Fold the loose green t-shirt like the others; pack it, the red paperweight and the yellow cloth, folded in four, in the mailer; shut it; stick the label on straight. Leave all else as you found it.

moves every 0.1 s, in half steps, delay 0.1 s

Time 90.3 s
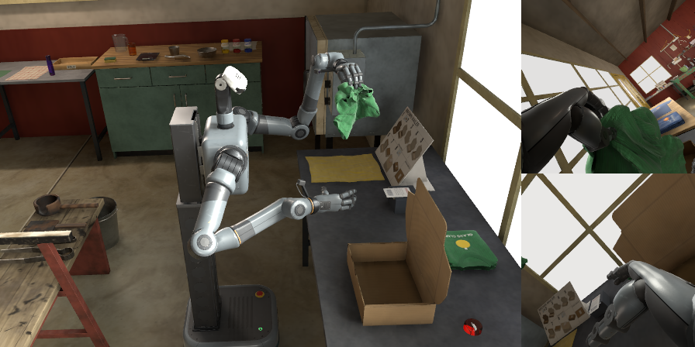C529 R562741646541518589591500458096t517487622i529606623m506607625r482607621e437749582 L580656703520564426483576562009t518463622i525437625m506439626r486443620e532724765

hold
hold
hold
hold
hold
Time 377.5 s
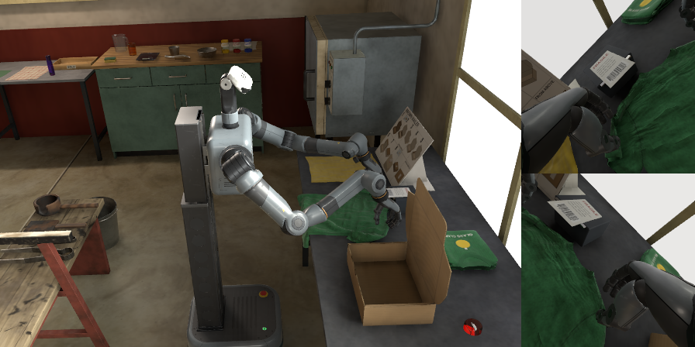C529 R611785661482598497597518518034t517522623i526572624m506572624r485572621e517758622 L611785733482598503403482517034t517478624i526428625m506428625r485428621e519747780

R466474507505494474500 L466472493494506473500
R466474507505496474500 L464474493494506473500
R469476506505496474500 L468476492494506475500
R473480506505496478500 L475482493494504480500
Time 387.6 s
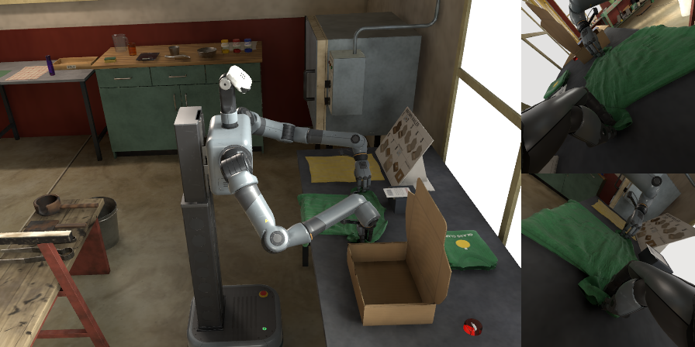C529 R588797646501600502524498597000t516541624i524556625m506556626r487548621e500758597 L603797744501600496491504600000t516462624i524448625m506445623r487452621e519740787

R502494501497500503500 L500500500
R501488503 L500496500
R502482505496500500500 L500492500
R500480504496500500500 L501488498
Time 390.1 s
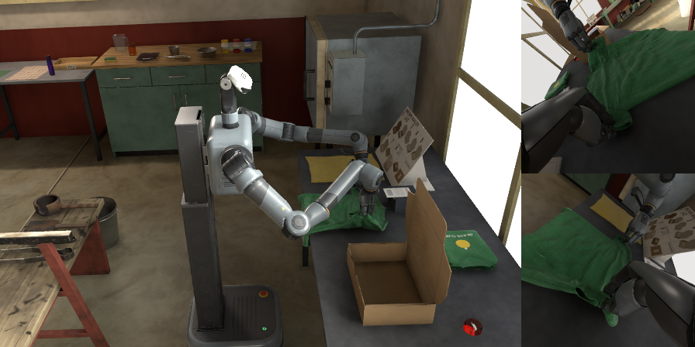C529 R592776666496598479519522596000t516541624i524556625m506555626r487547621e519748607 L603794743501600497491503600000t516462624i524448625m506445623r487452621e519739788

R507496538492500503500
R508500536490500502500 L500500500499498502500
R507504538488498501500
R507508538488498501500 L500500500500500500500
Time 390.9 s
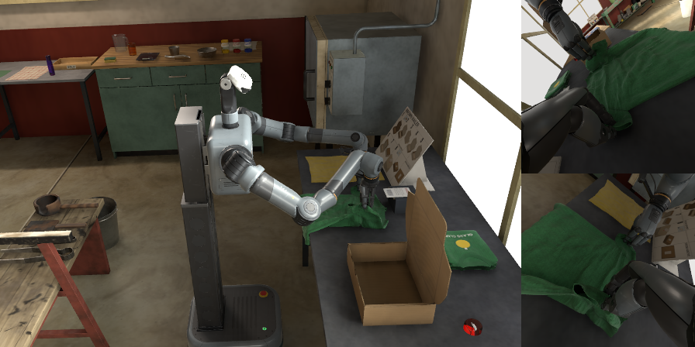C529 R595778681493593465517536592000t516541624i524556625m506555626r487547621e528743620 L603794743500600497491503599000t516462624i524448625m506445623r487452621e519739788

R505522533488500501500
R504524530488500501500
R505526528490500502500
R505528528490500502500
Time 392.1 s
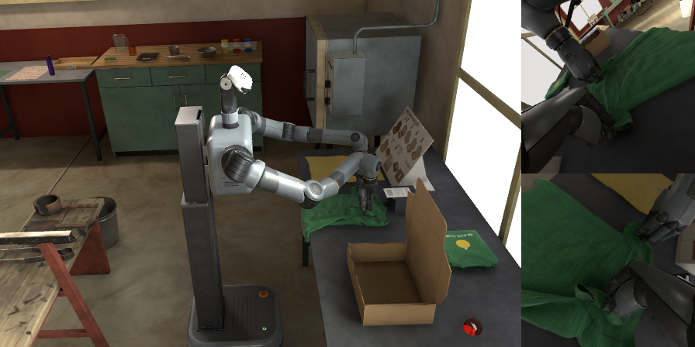C529 R598792694490584447516554583000t516541624i524556625m506555626r487547621e534739641 L603794743500600497491503599000t516462624i524448625m506445623r487452621e519739788

hold
R500498500497500501500t505531485i499482492m500489494r500502501
Rt503514493i500494496m500499497r499509501
R500500500500500500500t502492499i501509499m500511499r499516501
Rt501482500i501514500m500511499r498517500
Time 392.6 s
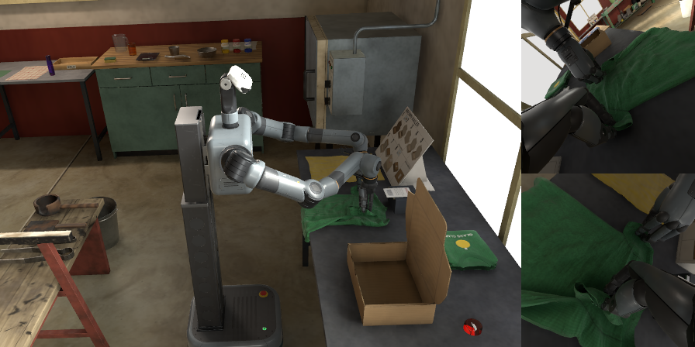C529 R598792694490584446515555582000t516541623i524557624m506557625r487553621e534739642 L603794743500600497491503599000t516462624i524448625m506445623r487452621e519739788

Rt501479501i501515501m500514500
Rt500486501i501509501m500508500r499509499
Rt500496500i500502500m500504500
Rr500503500
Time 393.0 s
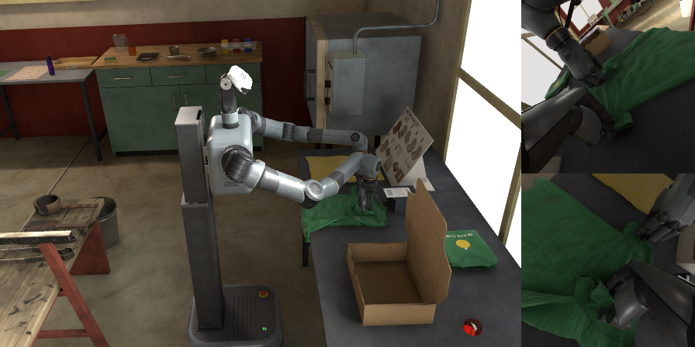C529 R598792694490584447516554582032t517523624i526571625m506571625r486568621e534739642 L603794743500600497491503599000t516462624i524448625m506445623r487452621e519739788

hold
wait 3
R500488504t500496500i500504500m500504500r500505500
R497474507502500501500t500495500i500505500m500505500
R488464508507500499500
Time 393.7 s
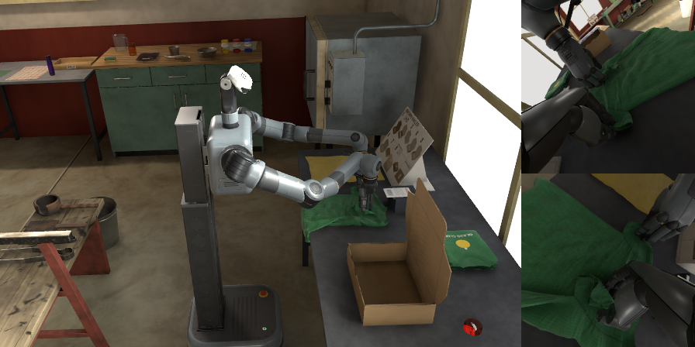C529 R598792694490584446516555582033t517522624i526571625m506572625r485572621e534738642 L603794743500600497491503599000t516462624i524448625m506445623r487452621e519739788

R478460501512502497500
R464462493519502496500
R454466486524504495500
R446474483524504495500
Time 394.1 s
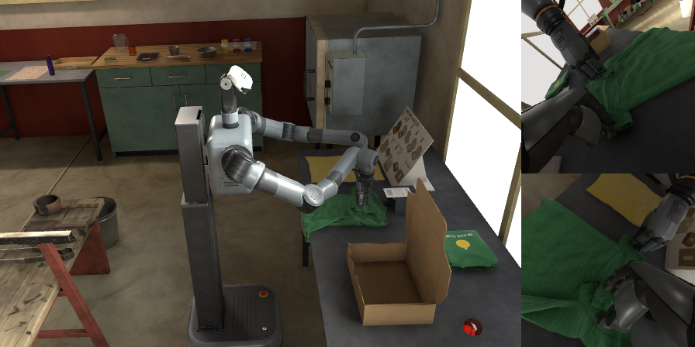C529 R593784696492589455517546587042t517518624i526576625m506576625r485576621e532742634 L603795743500600496491504599000t516462624i524448625m506445623r487452621e519739788

R444480484524504495500
R441488485522504495500
R441496485519506496500
R441502485519506497500
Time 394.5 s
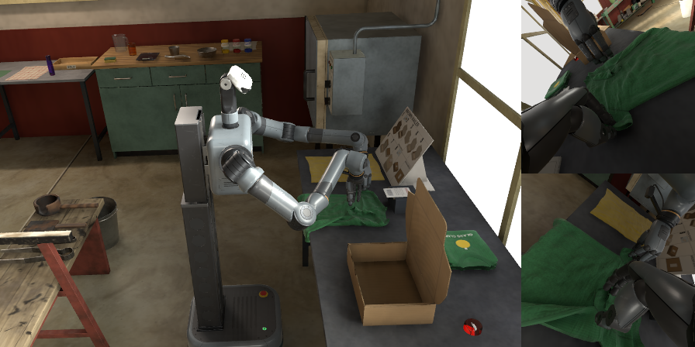C529 R581780693495596472521529593042t517518624i526576625m506576625r485576621e523751620 L603794743500600496491504599000t516462624i524448625m506445623r487452621e519739788

R441506485517504497500
R441508485515504496500
R441508485515504496500
R441512485517504497500
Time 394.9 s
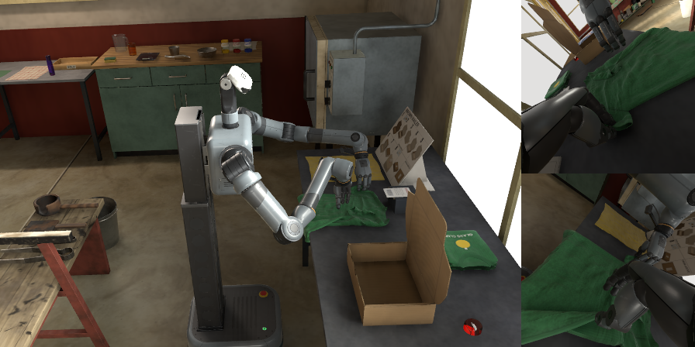C529 R569781690497599485526515595042t517518624i526576625m506576625r485576621e510759611 L603794743500600496491503599000t516462624i524448625m506445623r487452621e519739788

R445518486517504497500
R448526488514504498500
R455536489
R463546490504502500500
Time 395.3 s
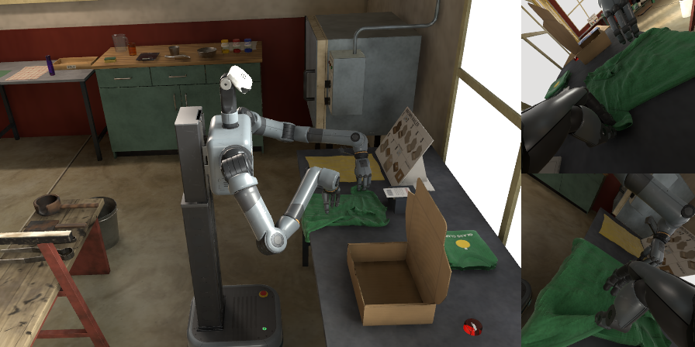C529 R557785687500600497529502596042t517518624i526576625m506576625r485576621e494765603 L603794743500600497491503599000t516462624i524448625m506445623r487452621e519739788

R470548493505502498500
R476540494
R483530495503500499500
R492516499
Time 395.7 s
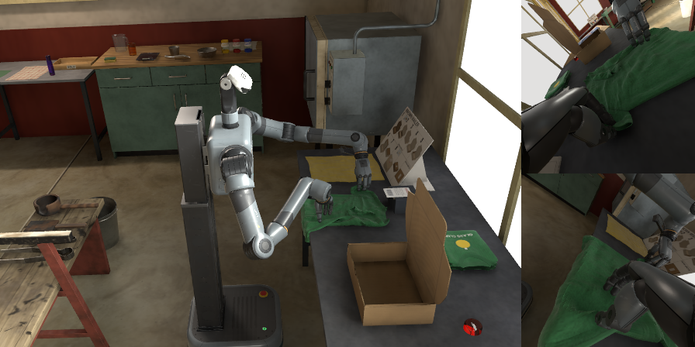C529 R550794686501600501530499595042t517518624i526576625m506576625r485576621e483767600 L603794743500600497491503599000t516462624i524448625m506445623r487452621e519739788

R498506499
hold
R500500500
hold
R500502500
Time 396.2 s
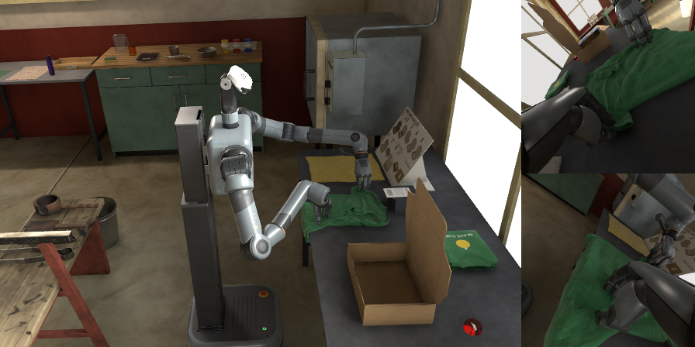C529 R549796685501600502530498595042t517518623i526576625m506576625r485576621e481767600 L603794743500600497491503599000t516462624i524448625m506445623r487452621e519739788

hold
hold
R500502500
R500504500
hold
Rt499499500
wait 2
L500492496502502501500
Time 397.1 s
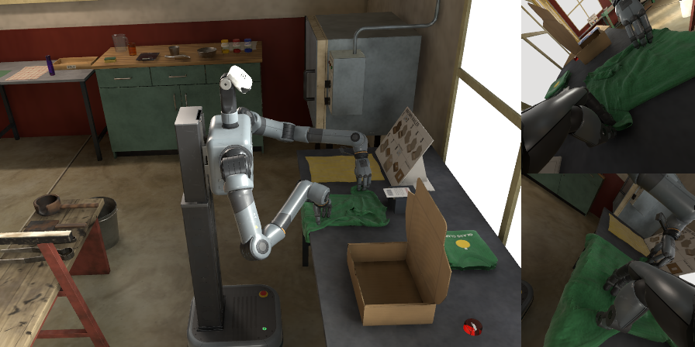C529 R549796686501600501530498595042t517518623i526576625m506576625r485576621e481767600 L603794743500600497491503599000t516462624i524448625m506445623r487452621e519739788

L500484491504502500500
R500504500 L498474484509504500500
Rt500499501 L497470481511506500500
L498466479508506501500
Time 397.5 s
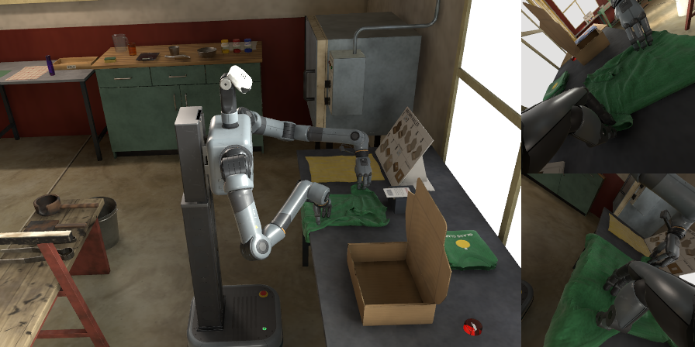C529 R549797686501600501530499595042t516517623i526576625m506576625r485576621e481767600 L603790741500600501493499600000t516462624i524448625m506445623r487452621e520738788

L496466479508506501500
L495468476508506501500
L496470474509504500500
R501504498 L495472472507504499500
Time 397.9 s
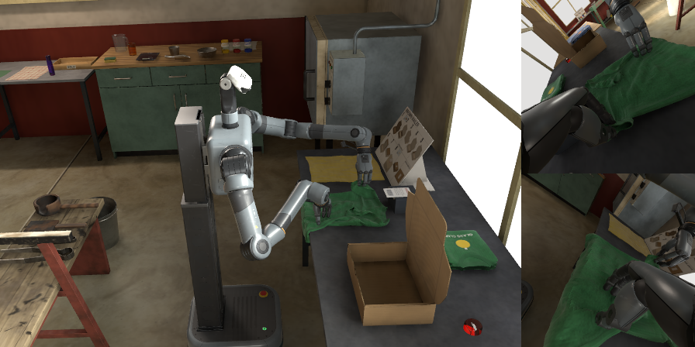C529 R549796686501600501530499595042t516518624i526576625m506576625r485576621e482767600 L602783736500600507497493600000t516462624i524448625m506445623r487452621e522735787

L495472472506504501500
Rt501499500 L496474470506504501500
L495478467508504501500
Rt500499499 L494480464509506500500
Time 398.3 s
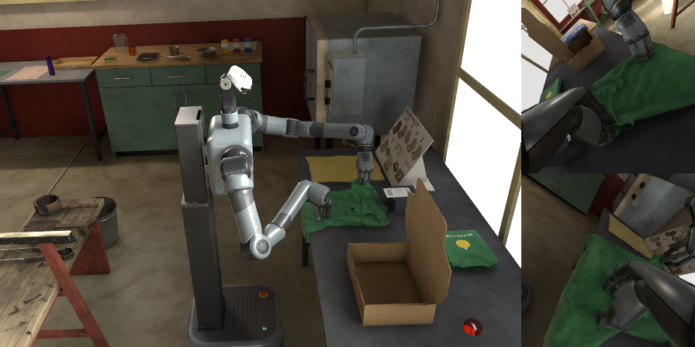C529 R549796686501600501530499595042t517518624i526576625m506576625r485576621e482767600 L601777729500599513501487599000t516462624i524448625m506445623r487452621e525732784

L494482464507506499500
R498502499 L492484464509506500500
L492488464509506500500
R500504500 L494490460507504499500
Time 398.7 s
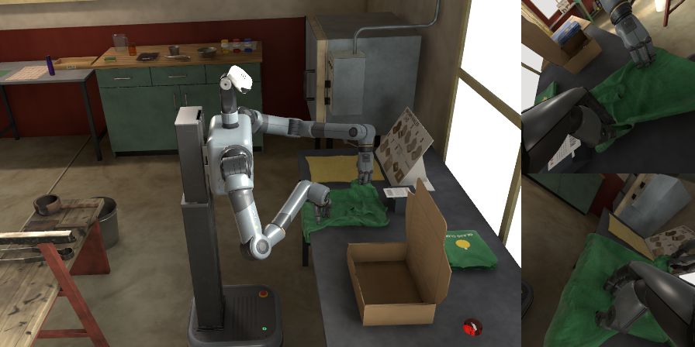C529 R549796686501600501530499595042t517517623i526576625m506576625r485576621e481767600 L599774722501598520505480598000t516462624i524448625m506445623r487452621e528731780

L494492460507504499500
L491494461509506500500
L491498461509506500500
Rt501500501 L493506462509504500500
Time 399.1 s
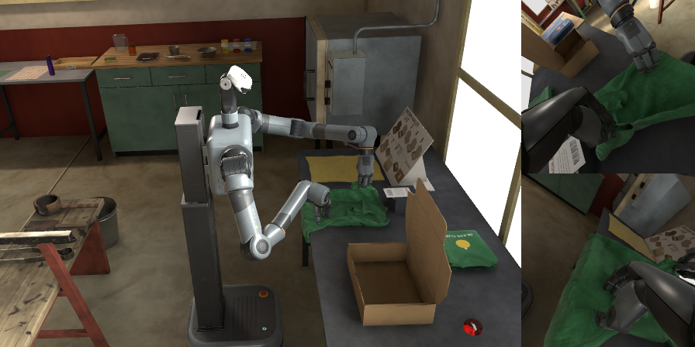C529 R549797686501600501530499595042t517517623i526576625m506576625r485576621e481767600 L598772715502597525508475596000t516462624i524448625m506445623r487452621e530730777

L494508460509504500500
L494510460510504498500
L494510460510504498500e515490472
L493514462510504498500
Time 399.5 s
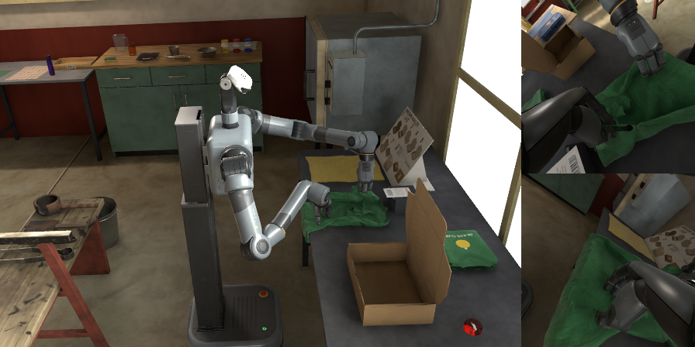C529 R549796686501600501530499595042t517518624i526576625m506576625r485576621e482767600 L596774705504595532511467594000t516462624i524448625m506445623r487452621e534729769

L494516464512504499500
L494520464512504499500
L495522467510504498500
L496524470510504498500
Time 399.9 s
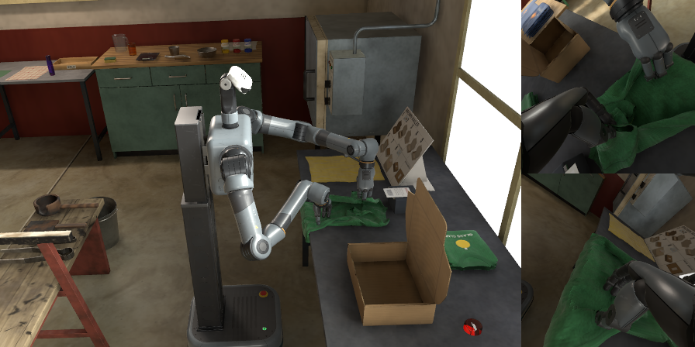C529 R549796686501600501530499595042t517518624i526576625m506576625r485576621e482767600 L595778698506591540513460590000t516462624i524448625m506445623r487452621e536728762

L493526471512504499500
L495528472512502499500
L495530472510502498500
Rt500499500 L495532476510504498500
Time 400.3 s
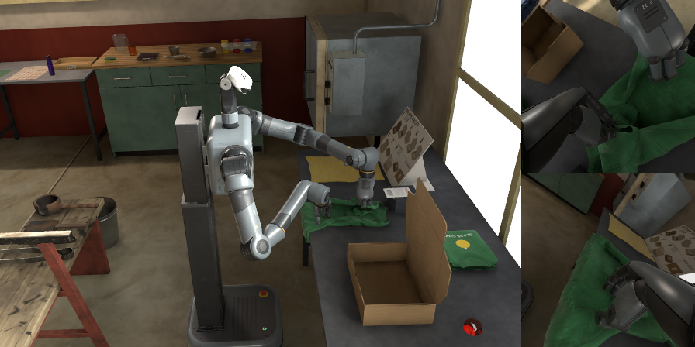C529 R549796686501600501530499595042t517518624i526576625m506576625r485576621e482767600 L594784692508588547515452587000t516462624i524448625m506445623r487452621e537729754

L496534481510504498500
L498530486508502497500
L500520491505500498500
L500510496
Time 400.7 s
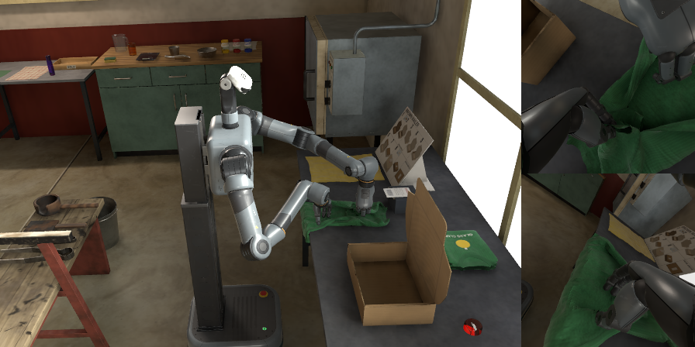C529 R549796686501600501530499595042t517518624i526576625m506576625r485576621e482767600 L593790689510585552516447583000t516462624i524448625m506445623r487452621e537730749

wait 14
Rt499500500
Rt499500500
Rt500500501
Rt501500500
hold
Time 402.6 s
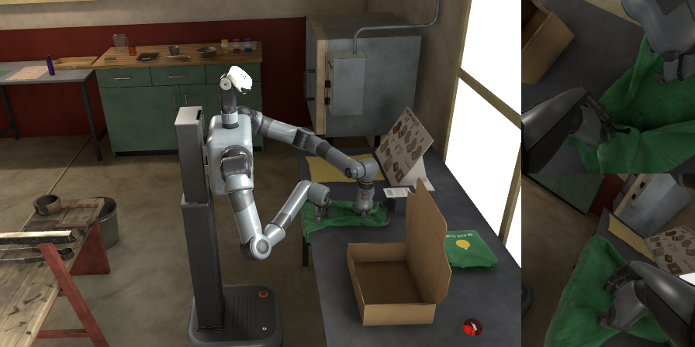C529 R549796686501600501530499595042t516518624i526576625m506576625r485576621e482767600 L593791689510585552515447583000t515462624i524448625m506444624r487452621e537730748

hold
hold
hold
hold
Rt500499500
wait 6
Rt500500501
hold
hold
Rt500499500
hold
hold
hold
hold
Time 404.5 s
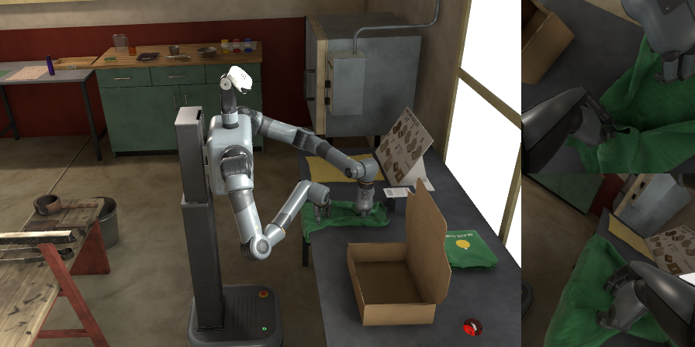C529 R549796686501600501530499595042t517518624i526576625m506576625r485576621e482767600 L593791689510585552515447583000t514462623i524448625m506444624r487452621e537730748

hold
hold
Rt501499500
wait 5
L499502497
L499506493
L500508491
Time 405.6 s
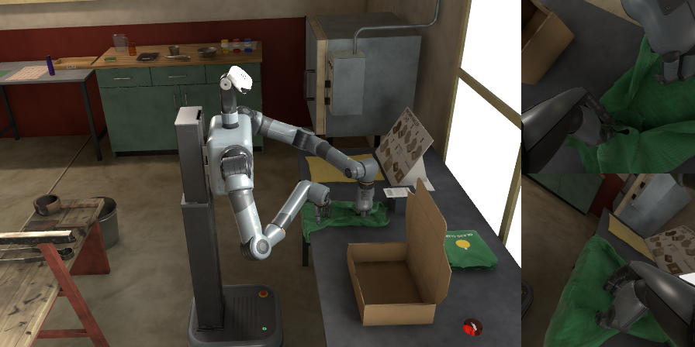C529 R549796686501600501530499595042t517518624i526576625m506576625r485576621e482767600 L593791688510585552515447583000t514461623i524448625m506444624r487452621e536730748

L500506491
Rt500499500 L499502493
hold
hold
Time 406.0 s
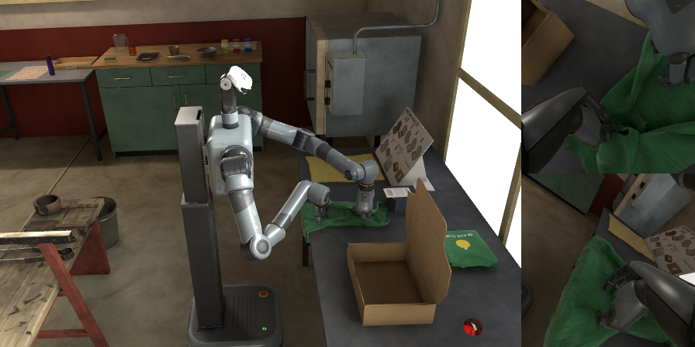C529 R549796686501600501530499595042t517518623i526576625m506576625r485576621e482767600 L593792687510585552515447583000t513461623i524448625m506444624r487452621e536731746

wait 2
Lt506476489i499514493m500504497r500495501
Rt500499501 Lt504497497i500497499m500494499r499486501
Lt504514501i502484500m500488501r499483500
Lt503518501i502483500m500488501r498483500
Lt502518501i502483499m500491501
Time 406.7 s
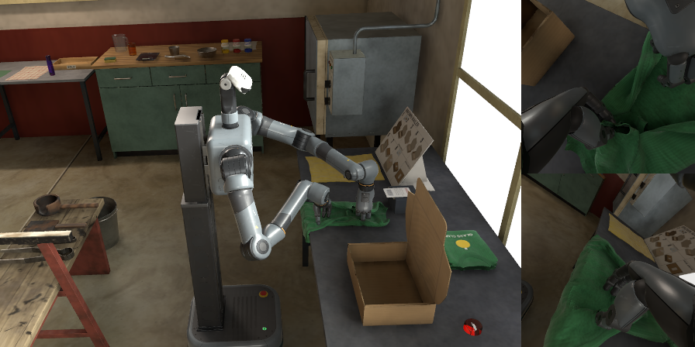C529 R549796686501600501530499595042t517518624i526576625m506576625r485576621e482767600 L593792687510585552515447583006t516462622i524443625m506437624r486440621e536731746

Lt500508500i501493499m500496500r499494500
Lt500502500i500498500m500499500
Rt500499500 Lt500499500
Li500501500
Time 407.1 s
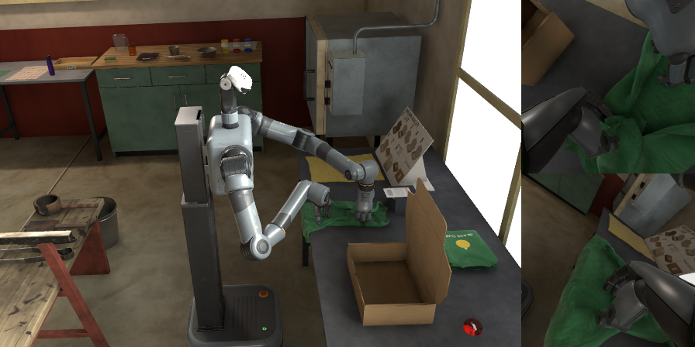C529 R549796686501600501530499595042t517518624i526576625m506576625r485576621e482767600 L593792687510585552515447583033t517478623i526429625m506429625r485429621e536731746

Li500501500
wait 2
L501492498t500503500i500497500m500497500r500497500
Rt500499499 L500484496t500505500i500495500m500495500r500495500
L501474492
L504470491496496500500
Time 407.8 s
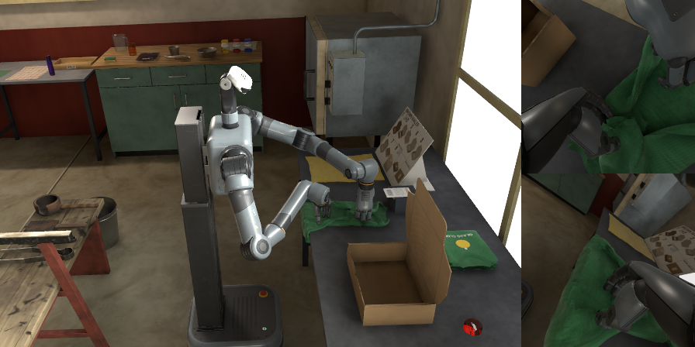C529 R549796686501600501530499595042t517518623i526576625m506576625r485576621e482767600 L593790686510585552515447583039t517481623i526426625m506425625r485426621e537730746

L507476494488486501500
R500502500 L507488499482478501500
R500502500 L509496500478474499500
Rt501499501 L511498500478472499500
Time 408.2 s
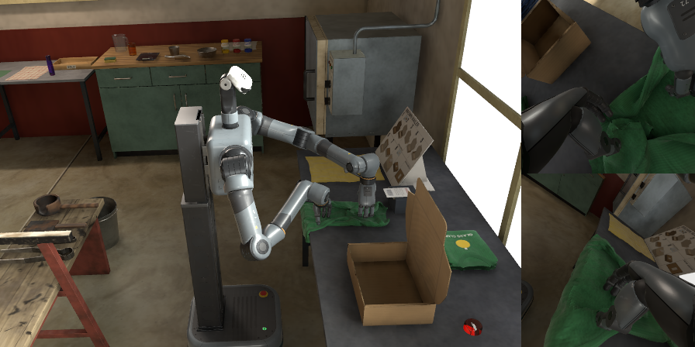C529 R549797686501600501530498595042t517518623i526576625m506576625r485576621e482767600 L594786684504589545506455589041t517482623i526425625m506424625r485424621e537730748

R500504500 L509498500478474499500
L511496500478474499500
L511498500478474499500
L510500502478474499500
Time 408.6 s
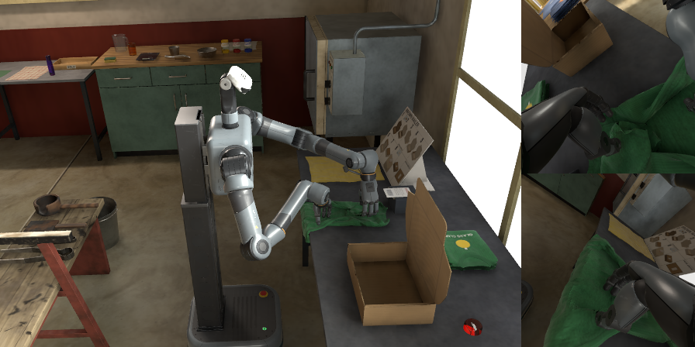C529 R549797686501600501530498595042t517518623i526576625m506576625r485576621e482767600 L596785684497595530487470594041t517482623i526425625m506424625r485424621e535733754

L508504501479474497500
L508506501483474495500e484520530
L509510500483474495500e483520529
Rt500499501 L510514502482472492500
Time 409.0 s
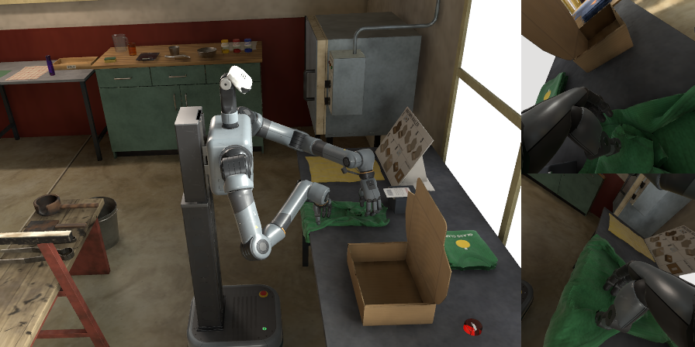C529 R549797686501600501530499595042t517517624i526576625m506576625r485576621e482767600 L598786684495599514465485592041t517482623i526425625m506424625r485424621e531739762

L508516501482472492500
L507516503484474493500
R498504499t500499500 L506524501485478493500
L504530500489484495500
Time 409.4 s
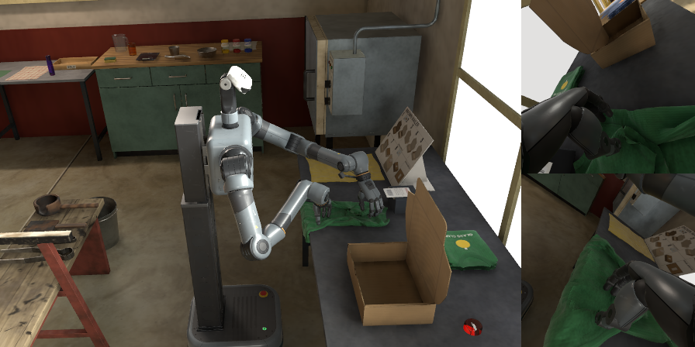C529 R549796686501600501530499595042t517517624i526576625m506576625r485576621e482767600 L600789684499600502449497586041t517482623i526425625m506424625r485424621e527744766

R501504498 L503528499495490498500
L500522500499494497500
L500514500
hold
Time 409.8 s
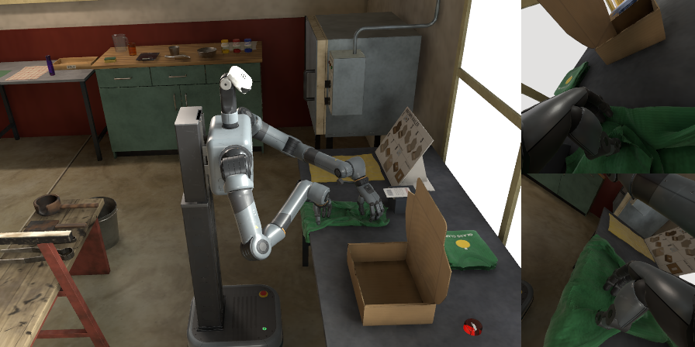C529 R549796686501600501530499595042t517518624i526576625m506576625r485576621e482767600 L601795684501600499443502582041t517482623i526425625m506424625r485424621e523749767

Rt500499500
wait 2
L500502500t500500501
L500504500
Lt499500501
Rt500499499
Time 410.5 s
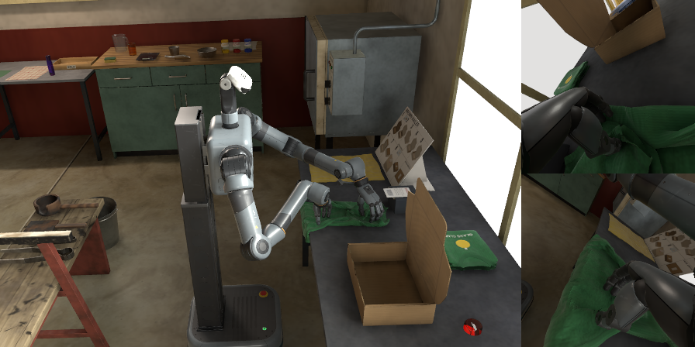C529 R549796686501600501530498595042t517518624i526576625m506576625r485576621e482767600 L601795684501600499443502582041t517482624i526425625m506424625r485424621e523749767

L500504500
Lt500501500
Rt500499500 Lt500501499
hold
R500504500t500499501 L502504501
hold
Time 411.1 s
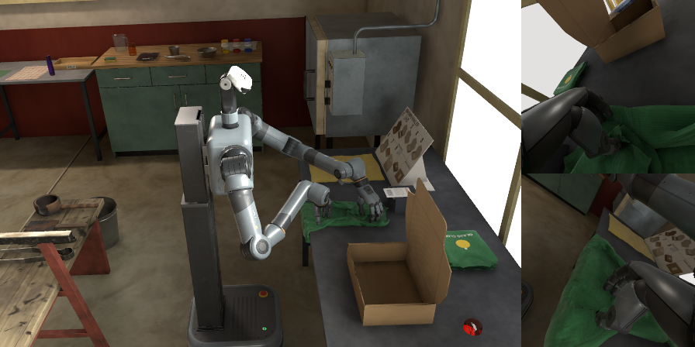C529 R549797686501600501530498595042t517517623i526576625m506576625r485576621e482767600 L601795684501600499443501582042t516482623i526425625m506424625r485424621e523749767

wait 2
Lt500501500
hold
L500502500
R502504496 L501504498
R502504490 L502504495499498502500t500500501
R503504484502498501500 L503504488
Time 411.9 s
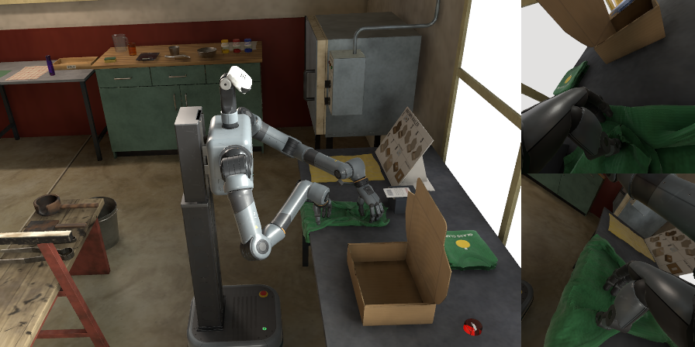C529 R549797685501600501530499595042t517518623i526576625m506576625r485576621e482767600 L601796684501600499443501582042t517483623i526425625m506424625r485424621e523749766

R505504478 L504504482500498500500
R505504474500498500500 L505504478500496500500t501498500
R506502472500496500500 L505504478
R505502474 L504504480498496499500t502497500
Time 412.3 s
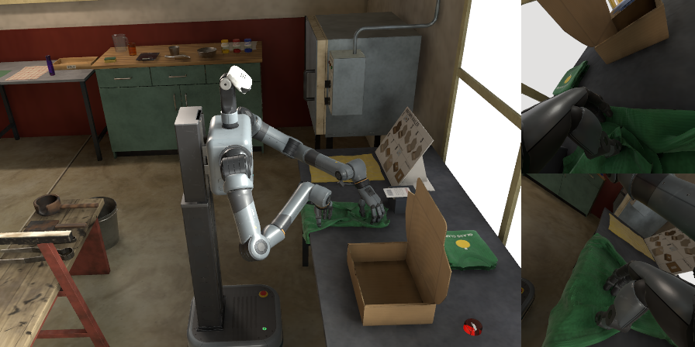C529 R550797681500600502528498596042t517518624i526576625m506576625r485576621e480765596 L602796680500600499441501580044t516485624i526425625m506424625r485424621e525749762

R507504475500498500500 L504504480t502496500
R506504476500498500500 L504504480500498500500
R507504475500496500500t499498501 L505504478500496500500
R506504472 L505504478t502496499
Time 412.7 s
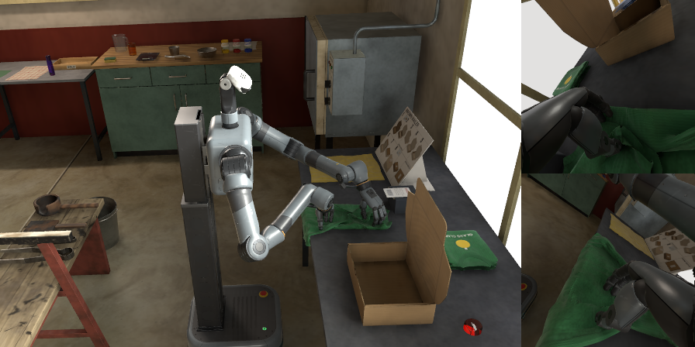C529 R551797676500600502527498596041t517518624i526576625m506576625r485576621e480764594 L602796677500600499439501579043t517484624i526425625m506424625r485424621e525748760

R505504474500498500500 L505504478498498499500
R504506476500496500500 L504504480498496499500t501497499
R507506475 L505504478500496500500
R508504473499496502500 L507504479500496500500
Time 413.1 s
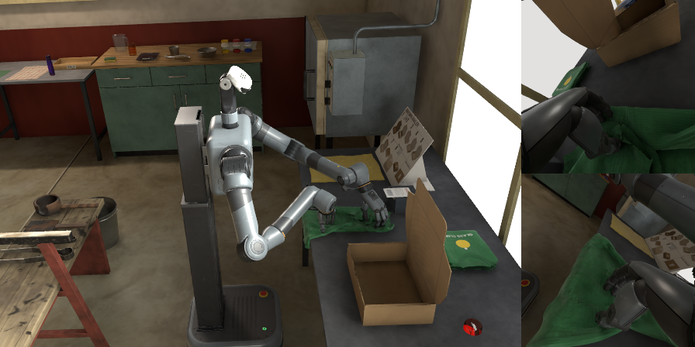C529 R552797671501600502524498597041t517519624i526576625m506576625r485576621e479762592 L603796673500600499437501578041t517481623i526425625m506424625r485424621e526748756

R508504473t499496500 L507504479
R510506474502496501500 L509504480500496500500t500499500
R509504475t500496499 L509504480500496500500
R511504476500498500500 L511504481
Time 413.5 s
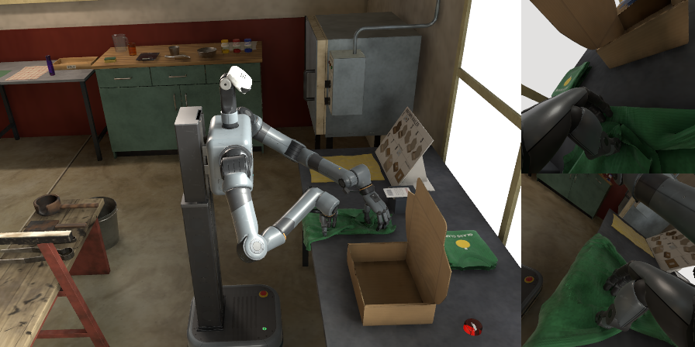C529 R554797666500600502522498598041t517518624i526576625m506576625r485576621e479760589 L605796669500600500435500576041t517482623i526425625m506424625r485424621e527747751

R513504475500498500500 L513504482498498499500t500499501
R515504476500496500500 L514504482498496499500
R516504479t499499500 L516504483
R520504480500498500500 L520506485500498500500t501497500
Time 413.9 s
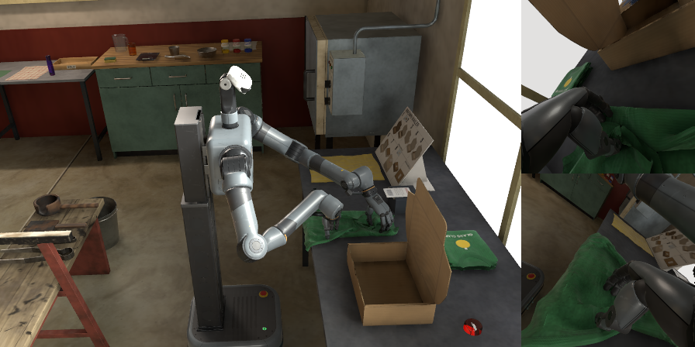C529 R556797660500600502520498598043t517516623i526576625m506576625r485576621e480758587 L607796665499600499433500574043t517484624i526425625m506424625r485424621e529745745

R523504484 L521504487501498498500
R524504485500498500500t499499501 L521504487t501496500
R523504484 L523504488498498499500
R523504484502498501500t499500501 L523504488498496499500t500496499
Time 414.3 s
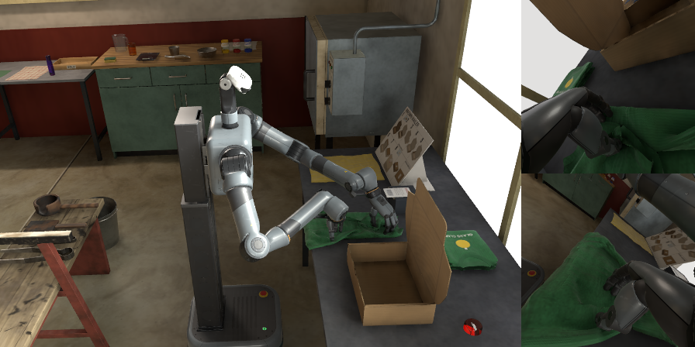C529 R560797657500600502519499598043t517517623i526576625m506576625r485576621e482757587 L611796662500600500432500574042t517483624i526425625m506424625r485424621e530743741

R523506484502496501500 L523504488
R521506487 L520504489
R516506489 L517504492
R510504493t499498500 Lt500499500
